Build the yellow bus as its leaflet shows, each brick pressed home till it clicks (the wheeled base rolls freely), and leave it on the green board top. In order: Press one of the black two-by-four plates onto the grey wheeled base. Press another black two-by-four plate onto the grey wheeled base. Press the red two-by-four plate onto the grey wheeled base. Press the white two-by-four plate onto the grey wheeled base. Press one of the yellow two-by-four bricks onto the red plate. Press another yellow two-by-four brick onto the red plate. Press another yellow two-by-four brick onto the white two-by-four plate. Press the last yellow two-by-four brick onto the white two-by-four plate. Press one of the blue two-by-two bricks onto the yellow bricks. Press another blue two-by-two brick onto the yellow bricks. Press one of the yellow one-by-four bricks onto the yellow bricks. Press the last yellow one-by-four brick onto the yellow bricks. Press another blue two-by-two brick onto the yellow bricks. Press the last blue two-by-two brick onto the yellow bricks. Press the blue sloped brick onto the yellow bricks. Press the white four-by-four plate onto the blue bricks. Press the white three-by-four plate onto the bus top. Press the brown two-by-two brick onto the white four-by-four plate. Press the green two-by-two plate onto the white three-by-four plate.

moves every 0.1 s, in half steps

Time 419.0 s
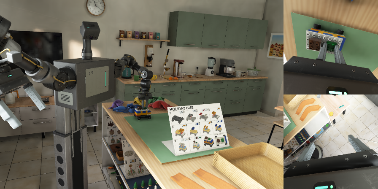C515 R429559385556583500492506401110e366512446 L515654696500600500593499536024e473556729

hold
L500502500500500500510
L500502500500500500508
hold
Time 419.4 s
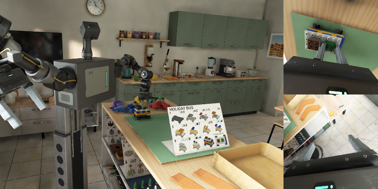C515 R429559385556583500492506401110e366512446 L515654696500600500593499536034e473556729

hold
hold
hold
hold
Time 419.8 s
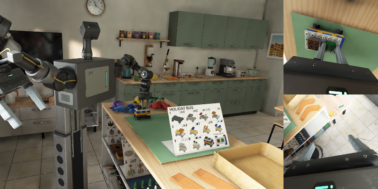C515 R429559385556583500492506401110e366512446 L515654696500600500593500536032e473556729

hold
L500476500500500500540
L498450501500500500540e486472502
L494434496500500500540e485454500
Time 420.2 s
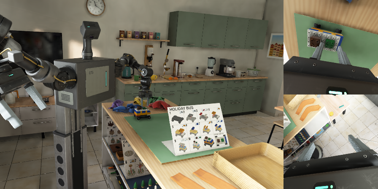C515 R430559385555583500492506401110e365512446 L515649697500600500593500536045e471554729

L489436489500500500540e489446496
L484444483500500500540e491450493
L480452478501500502536e491452495
L477466477e495454493
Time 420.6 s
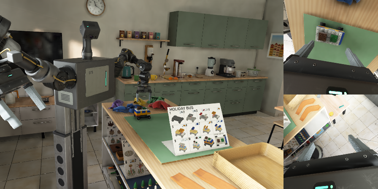C515 R429559385556583500492506401110e365512446 L512636693500600501593500536109e469544728

L477476477e499458492
L481488480e501470493
L485494485e497482499
L492500491e500492500
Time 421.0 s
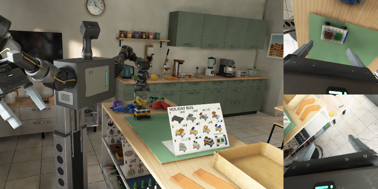C515 R429559385556583500492506401110e365512446 L508634689500600501593500536110e469537727

Le497496499
hold
hold
hold
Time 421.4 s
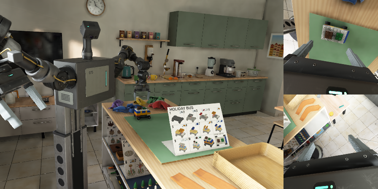C515 R429559385556583500492506401110e365512446 L508634689500600500593500536110e469537726

hold
hold
hold
hold
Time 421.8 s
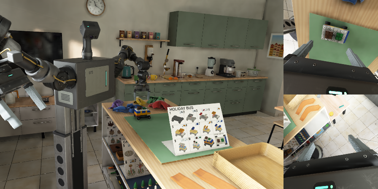C515 R429559385556583500492506401110e365512446 L508634689500600500593500536110e469537726

hold
hold
hold
hold
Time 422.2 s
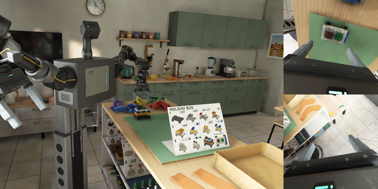C515 R429559385556583500492506401110e365512446 L508634689500600500593500536110e469537726

done
